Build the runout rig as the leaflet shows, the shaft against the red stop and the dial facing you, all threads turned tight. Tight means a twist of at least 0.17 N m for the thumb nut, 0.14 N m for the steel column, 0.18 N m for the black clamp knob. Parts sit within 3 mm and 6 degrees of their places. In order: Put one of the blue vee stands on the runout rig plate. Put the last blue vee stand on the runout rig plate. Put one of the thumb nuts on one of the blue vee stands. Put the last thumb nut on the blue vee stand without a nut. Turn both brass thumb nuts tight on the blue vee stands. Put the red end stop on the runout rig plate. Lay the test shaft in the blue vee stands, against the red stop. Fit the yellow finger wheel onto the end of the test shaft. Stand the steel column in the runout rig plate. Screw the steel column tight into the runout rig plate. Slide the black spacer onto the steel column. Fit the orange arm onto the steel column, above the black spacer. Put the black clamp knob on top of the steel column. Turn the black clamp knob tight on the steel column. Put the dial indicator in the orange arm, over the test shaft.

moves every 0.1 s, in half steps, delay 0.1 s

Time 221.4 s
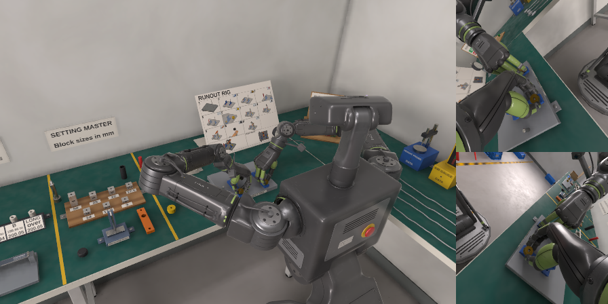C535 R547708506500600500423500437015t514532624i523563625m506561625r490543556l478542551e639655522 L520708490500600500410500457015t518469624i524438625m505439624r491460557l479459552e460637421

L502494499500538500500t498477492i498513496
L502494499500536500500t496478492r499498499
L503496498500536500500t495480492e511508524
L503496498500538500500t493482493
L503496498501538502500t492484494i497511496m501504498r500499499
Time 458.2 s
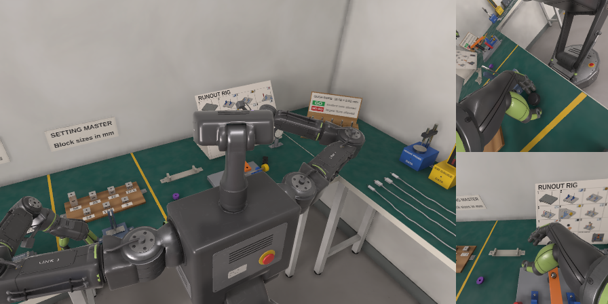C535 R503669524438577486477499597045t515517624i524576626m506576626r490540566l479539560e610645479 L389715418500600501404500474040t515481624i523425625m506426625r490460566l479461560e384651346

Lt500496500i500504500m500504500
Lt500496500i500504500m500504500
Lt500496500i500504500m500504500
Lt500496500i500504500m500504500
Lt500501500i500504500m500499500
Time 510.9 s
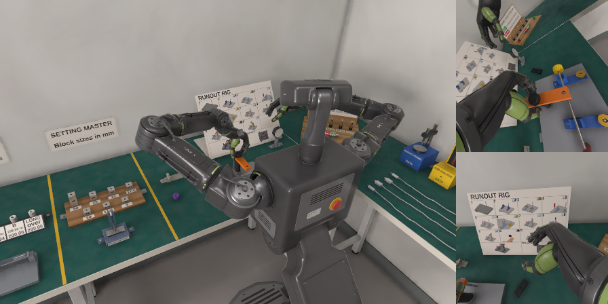C535 R558669572437577485476499597045t515517624i524576626m506576626r490540566l479539560e665645528 L518688524500600500429500429039t515480625i524427625m506427625r490459565l478461559e453621452

L501498494500434500500e524468508
L498498497500430500500e509506521
L498498501502424499500
L498498501500416500500
L502496499501410502500
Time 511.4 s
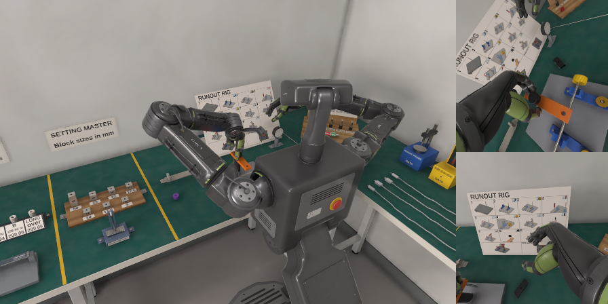C535 R558669572437577485476499597045t515517624i524576626m506576626r490540566l479539560e665645528 L518688524500600500486500401039t515480625i524427625m506427625r490460566l478460559e459613455

L502496499501410502500
L499498498500420500500
L498498497500454500500
hold
hold
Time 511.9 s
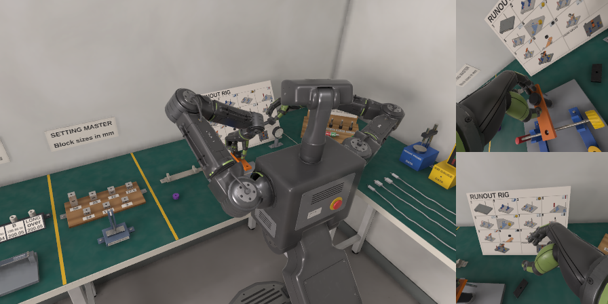C535 R558669572437577485476499597045t515517624i524576626m506576626r490540566l479539560e665645528 L518688524500600500559500420039t515480625i524427625m506427625r490460566l478460559e473609467

hold
Lt500494500i500505500m500504500
hold
Lt500494500i500505500m500504500
Lt500495500i500506500m500504500
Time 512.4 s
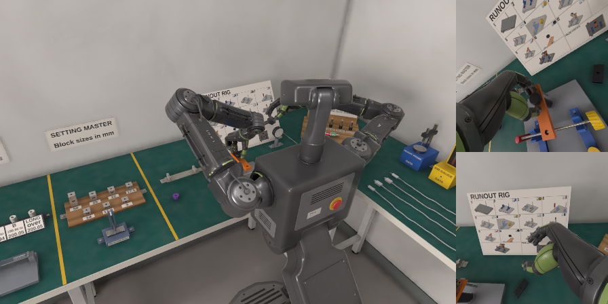C535 R558669572437577485476499597045t515517624i524576626m506576626r490540566l479539560e665645528 L518688524500600500560500420031t515476625i524430626m506430625r490460566l478460559e473609467

Lt500499500m500504501
Lt500498499i500502499m501500500
Lt500492498i499504499m500501499r500500499
Lt501485496i499506498m500504498r500500497l501500498
L501500497500512500500t501482496i499508498m500506498
L501498497500546500500t501485496r500500497l501499497e468506473
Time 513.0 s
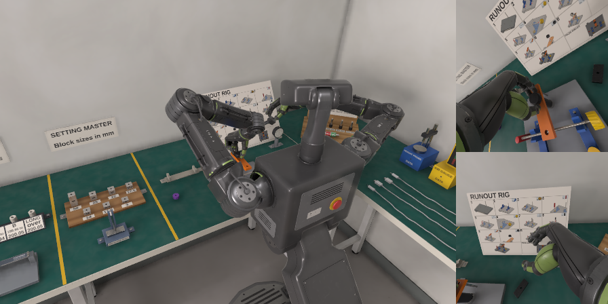C535 R558669572437577485476499597045t515517624i524576626m506576626r490540566l479539560e665645528 L518688524500600500560500420026t515473624i524432626m506433625r490460565l478460559e473609467

L499498498499578498500t501489498i499507499m500504499r500500497
L499498496499590498500l500500498e432526449
L499498496502590499500t502489497r500500497l500500498
L502500496502582499500t502488497i498508498m500505498l500500498e456526462
L502500496500574500500t502487496i498509497m500506497r500499497l500499498e472516473
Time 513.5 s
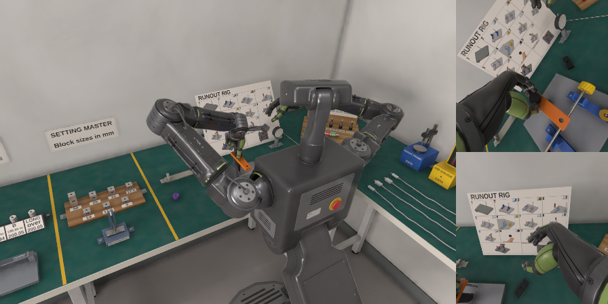C535 R558669572437577485476499597045t515517624i524576626m506576626r490540566l479539560e664645528 L518688524500600500497500400025t515472625i524432626m506433625r490460561l479460555e459614456

L502498496500570500500t502485496i498510497m500507497l500499498
L502498496501566497500r500499498l500499498e478530493
L502498496501562497500r500499498l500499498
L502498496500566500500i499509498
L502498496500572500500
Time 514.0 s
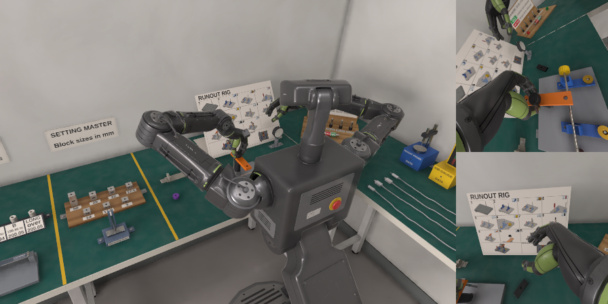C535 R558669572437577485476499597045t515517624i524576626m506576626r490540566l479539560e665645528 L518688524500600500438500422025t514472624i523433625m506433624r490459557l478458552e452621452

L502496496500578500500m500506498r499499499
L502496496500586500500e514558546
L504498495499592498500
L504496495499594498500
L502496496500594500500e553524568
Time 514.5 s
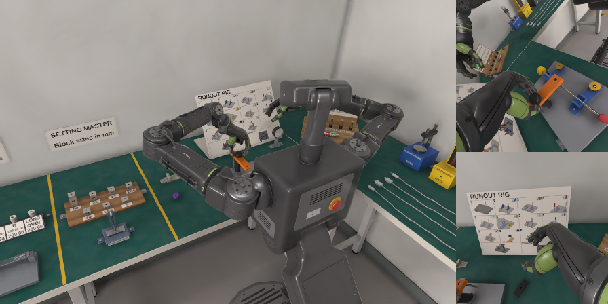C535 R558669572437577485476499597045t515517624i524576626m506576626r490540566l479539560e665646528 L518688524500600500401500487025t515473625i524433626m506433624r490457556l478458551e453639462

L504498495500594500500
L503496493500594500500
L501496494498594501500e573502559
L501496494499582503500
L501496494499548503500
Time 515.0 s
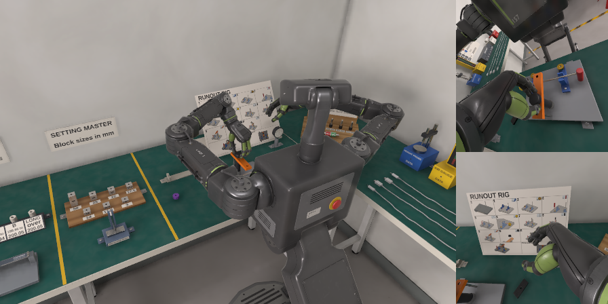C535 R558669572437577485476499597045t515517624i524576626m506576626r490540566l479539560e665645527 L519688524501600500421501561025t515473625i524434626m506434624r490457556l478458551e469644479

hold
hold
hold
L499496496501494502500t500489497i500505498m500502499
L499498496501484502500t500497500i500501500m500501500
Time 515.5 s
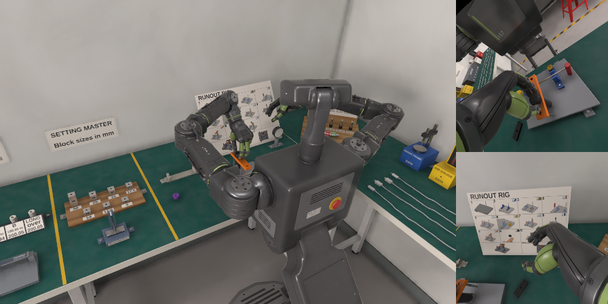C535 R558669572437577485476499597045t515517624i524576626m506576626r490540566l479539560e665645528 L519688524501600500443501582025t516474625i524434626m506434624r490457556l478458551e474644482

L498498494498454501500t500502500i500498500m500499500e468500478
L498498494498424501500t501504500i499496500m500496500
L497498495501410502500t502506499i499493500m500493500r500500501l500500501e437494448
L497498495501408502500t501505500i500494500r500500503l501502503
L498498497500408500500t500503500i500497500m500497501r500501504l501503504e444482437
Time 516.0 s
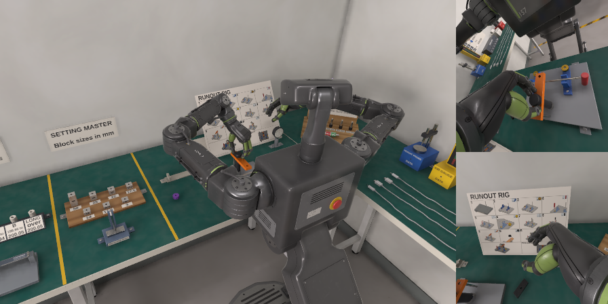C535 R558669572437577485476499597045t515517624i524576626m506576626r490540566l479539560e665645528 L519688524500600500410500544033t516478625i523430625m506431624r490457556l478458551e463643473

L501498497500408500500t499500500m500499501r500502507l500501504
L499498496500410500500r500500504l500501502e460466440
L498498497502412499500r500500504l500500502
L498498497502416499500r500500502e489434454
L499500496500420500500m500499500r500500502l501500502e511410466
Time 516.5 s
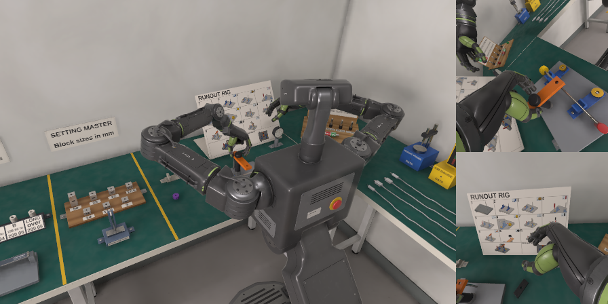C535 R558669572437577485476499597045t515517624i524576626m506576626r490540566l479539560e665645528 L518688524500600500408500460039t515480624i523427625m506427625r490459563l478460556e451635457

L501498497500428500500r500500502
L501496497500436500500l501500502
L499498496500438500500r500501501
L499500496500436500500r500501501e530456506
L499498498500432500500l500500501e511500517
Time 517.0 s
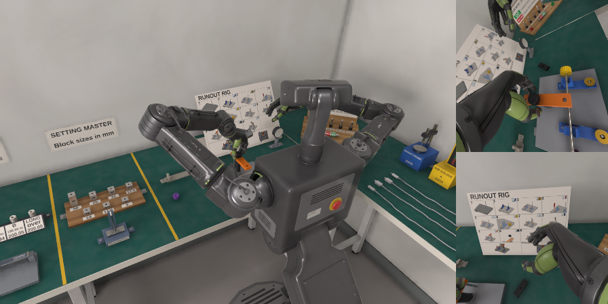C535 R558669572437577485476499597045t515517624i524576626m506576626r490540566l479539560e665645528 L518688524500600500453500412039t515480624i523427625m506426625r490459566l479461559e458612452

L498496501502428499500e513510527
L497498499503420501500
L501498497501412502500
L502498499500410500500e571474553
L500498500500414500500
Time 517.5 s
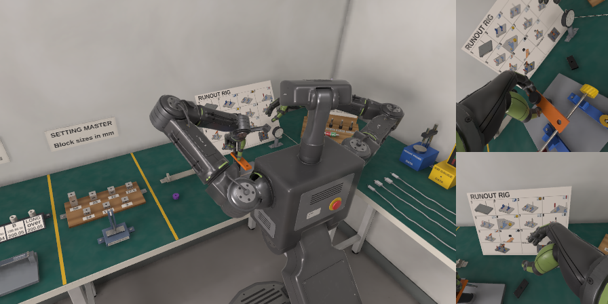C535 R558669572437577485476499597045t515517624i524576626m506576626r490540566l479539560e665645528 L518688523500600500523500403039t515480624i523427625m506426625r490460566l478461560e465610460

L498498497500446500500
L499498496500482500500
hold
hold
Lt500495500i500505500m500505500
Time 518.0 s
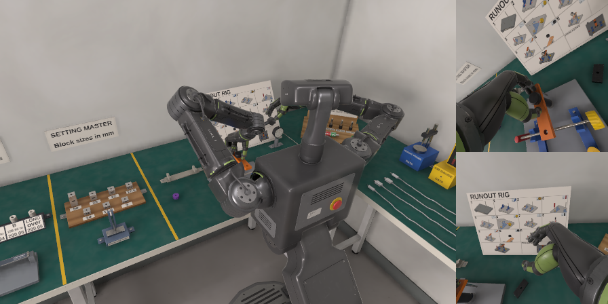C535 R558669572437577485476499597045t515517624i524576626m506576626r490540566l479539560e664645528 L518688524500600500560500420039t515480624i523427625m506426625r490460566l479461560e475607466

hold
Lt500495500i500505500m500505500
Lt500495500m500505500
L498498497i500501500m500505500
Lt499500500i500502500m500501500
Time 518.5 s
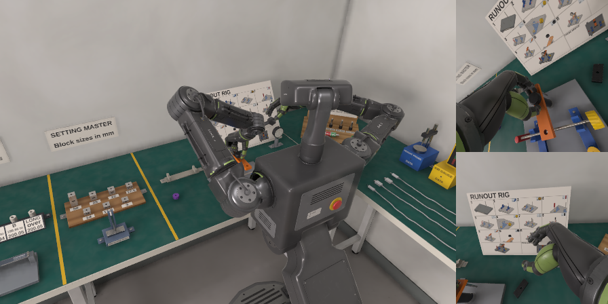C535 R558669572437577485476499597045t515517624i524576626m506576626r490540566l479539560e665645528 L518688524500600500560500420029t515475624i523431626m506432626r490460566l479461560e475607466

Lt500494498i500505499m500502498r500500499l500500499
Lt501488496i499508498m500505497r500500497l501500497
L501498497500506500500t501485496i499509498m500507497
L501498497500538500500r500500497
L501498497500574500500i499509498r500500497l501500498e442516459
L499496496499590498500m500507498l500500498
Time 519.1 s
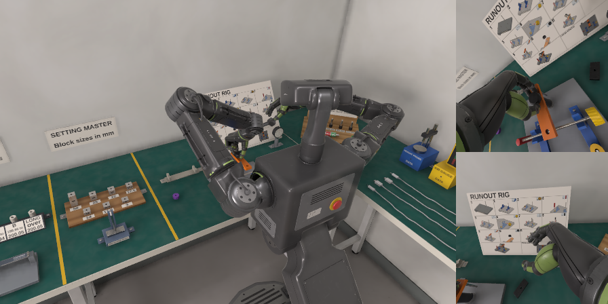C535 R558669572437577485476499597045t515517624i524576626m506576626r490540566l479539560e665645528 L518689524500600500549500413025t515472624i524432626m506434625r490460563l479461557e472608465

L499496496499590498500r500500497l500500498e436528451
L502498496502582499500r500500497l500500498e455520461
L504496495502574499500
L504496495499568498500r500499497l500499498
L502496496499566498500
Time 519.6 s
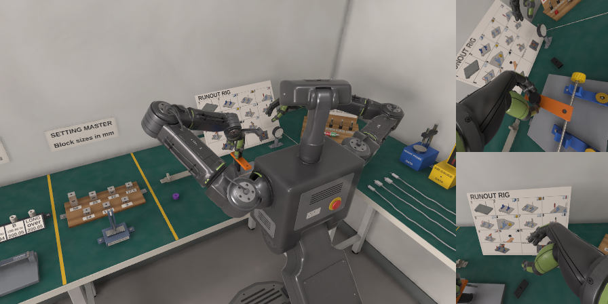C535 R558669572437577485476499597045t515517624i524576626m506576626r490540566l479539560e665645528 L518688524499600500473500404025t515472624i524432626m506433625r490460559l479460554e457614453

L502496496501564497500e464570500
L502496496501566497500t503487496r500499499l500499498
L502496496499572498500
L504496495499578498500
L504494495499586498500r499499499
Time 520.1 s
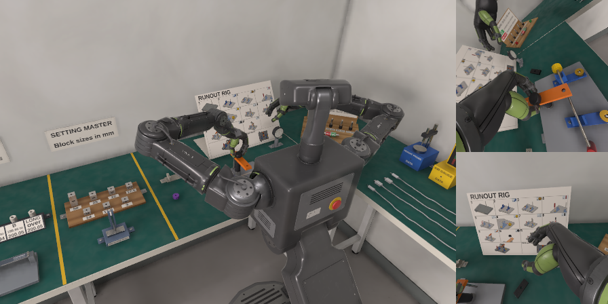C535 R558669572437577485476499597045t515517624i524576626m506576626r490540566l479539560e665645528 L518689524500600500421500439025t515473624i524433626m506434625r490459557l478459551e450631454

L503494493500590500500e527548554
L504494492500594500500
L504494492497594499500e554524570
L502494492497594499500e561510567
L501494494498596501500t497485496m500504499r500499499
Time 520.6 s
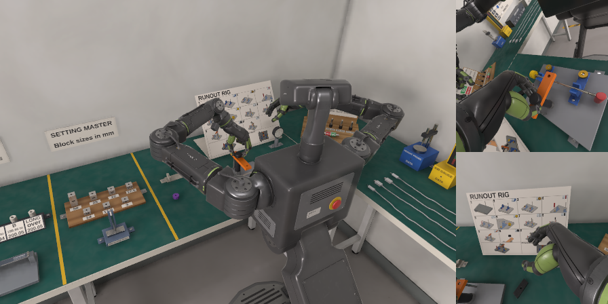C535 R558669572437577485476499597045t515517624i524576626m506576626r490540566l479539560e665645527 L518689524500600500402500518024t519473624i524433626m506435625r490458556l478459551e457643468

L501494494498596501500
L499496496498588501500e569496550
L499496496498554501500t493486496
L499494496500520500500
Lt490487496m501505498
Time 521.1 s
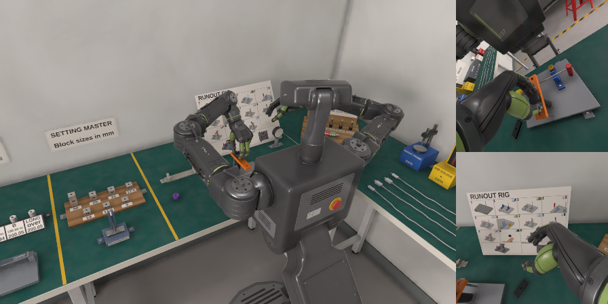C535 R558669572437577485476499597045t515517624i524576626m506576626r490540566l479539560e665646528 L519688524500600500439501580023t522472624i524434625m505435625r490457556l478459551e473644481

hold
L503496498t494490498i500504499m501504498
Lt497497499i500501499m500502499
L502496496501500502500t500501500i500499500m499499500
Lt500503500i500497500m499497500
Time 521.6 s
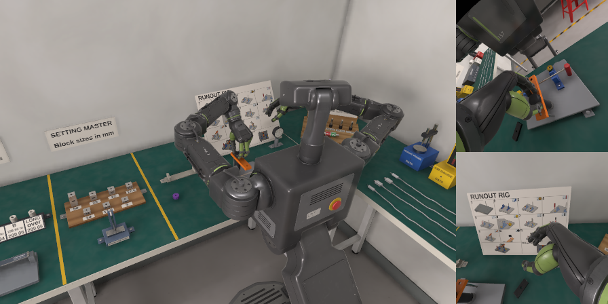C535 R558669572437577485476499597045t515517624i524576626m506576626r490540566l479539560e665646528 L518688524501600499443501582024t522473624i524434625m506434625r490457556l478459551e473644482

Lt499504500i500495500m500494500
Lt495506500i500493500m501493500r500502504l500501503
L499498498t493506500i500495500r500501504
Lt494503500r500502507l501502506
Lt497500500l501501503
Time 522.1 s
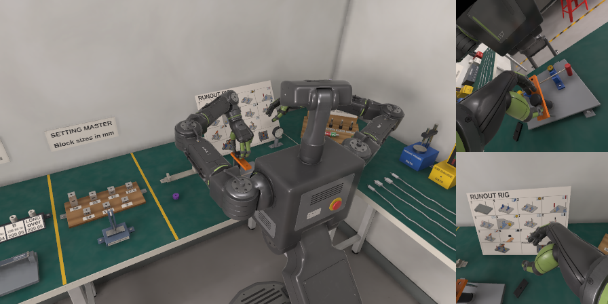C535 R558669572437577485476499597045t515517624i524576626m506576626r490540566l479539560e665646528 L519688524500600500443500582036t520479624i524428625m506428625r490458557l478459552e474643482

L498500497500494500500r500500504
L498500497500484500500r500500502l500500502
L498498497500456500500r500500502
L498498497500428500500r500500502
L497498495500416500500t499500500r500500502l501500502e438498450
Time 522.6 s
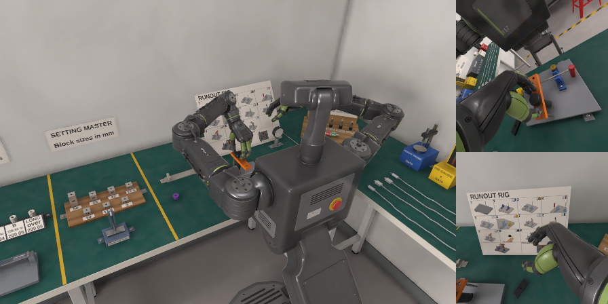C535 R558669572437577485476499597045t515517624i524576626m506576626r490540566l479539560e665646528 L519688524500600500430500571038t516480624i524427625m506426625r490459564l478461557e470644479

L499498496500414500500
L501498497502412499500e444486441
L501500497502414499500l500500501
L498498497500414500500e461468442
L498498497500420500500
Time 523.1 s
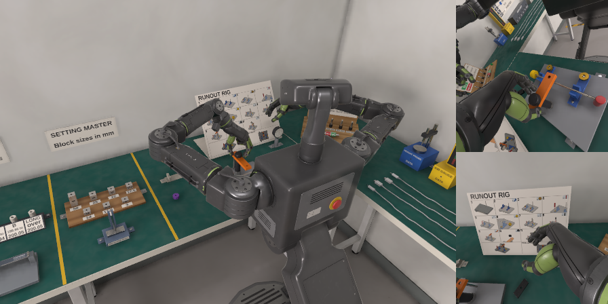C535 R558669572437577485476499597045t515517624i524576626m506576626r490540566l479539560e665645528 L518688524500600500400500497038t515480624i524427625m506426625r490459566l479461559e454642464

L499496496502450499500
L501496497
hold
hold
Lt500494500i500505500m500506500
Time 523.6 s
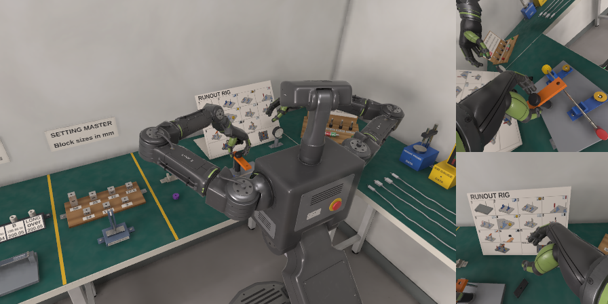C535 R558669572437577485476499597045t515517624i524576626m506576626r490540566l479539560e665646528 L518688524500600500408500460038t515480624i524427625m506426625r490459566l479461560e450636457

L499498496500500500500t500497500i500501500m500501500
Lt501486497i499506499m500506498r500500498l500500498
Lt500496500i500504500m500505500r500501500l501500500
Lm500504500
Li500499500m500500501r500500501
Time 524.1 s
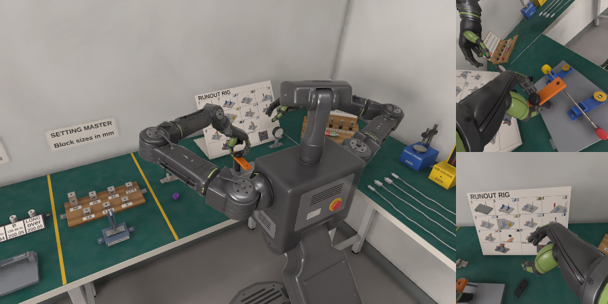C535 R558669572437577485476499597045t515517624i524576626m506576626r490540566l479539560e665646528 L518688524500600500408500460027t515473623i523432625m506431625r490460565l479461559e450636457

Lt501485496i499505499m500505498r500499498l500500499
Lt503472490i498511497m500511495r500500497l500500497
Lt504468486i498515495m499515493r500500497
Lt503470487r500500497l501500497
L502496499500502500500t503468487i498517495m499517494r500500497
